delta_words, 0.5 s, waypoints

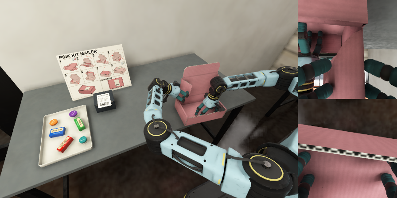R 353 686 571, 0 100 0, -91 0 -41, 102, tips 19 -59 131, 19 59 132, -19 59 131, -19 -59 131. L 212 573 634, 80 50 35, -40 0 92, 35, tips 19 26 110, 19 -26 110, -19 -26 111, -19 26 111. Base. Camera 701, 0 70 71, 100 0 0

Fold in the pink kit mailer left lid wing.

R right 1 down 12 tipright 1 close 1t500500500i500501500m500499500r500503501 L right 14 down 2 away 11 cw 1 close 6t500501501i500508498m500499502r500492498 B500500500
